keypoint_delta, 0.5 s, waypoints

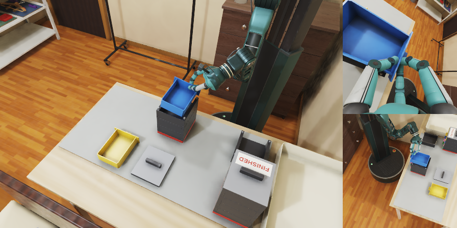R 101 689 762, -69 66 30, 43 4 90, 0, tips 0 -11 153, 5 3 150, -6 3 150. Base. Camera 900, 1 76 66, 100 -1 0

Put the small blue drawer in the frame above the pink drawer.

R503512498493500484508501516t500525484i477487482m523487482 B500500500
